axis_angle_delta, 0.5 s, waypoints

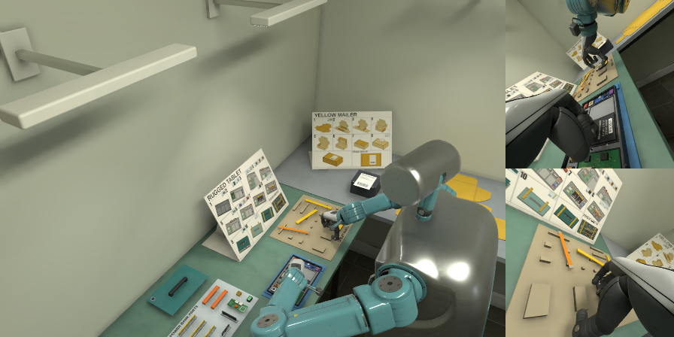R 414 -244 41, 5 -1 -100, 80 -59 5, 34, tips 15 13 110, 15 81 111, 6 43 74. L 417 27 24, 11 -24 -96, -41 87 -26, 0, tips 21 -44 80, 17 -47 124, 6 -43 74. Base. Camera 14 922 1145, 46 -70 -55, -84 -54 -2

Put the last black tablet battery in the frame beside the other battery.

right position: -0.1 -5.3 -0.3; rotation: -0.03 0.03 -1.00 29.0; gripper: 3.5; thumb: 0.0 -0.1 0.0; index: 0.0 0.0 0.0; middle: 0.0 0.0 -0.1
left position: -0.1 0.1 -0.7; rotation: 0.80 0.58 0.13 0.6; thumb: 0.0 0.0 0.0; index: 0.0 -0.1 0.0; middle: 0.0 0.0 0.0
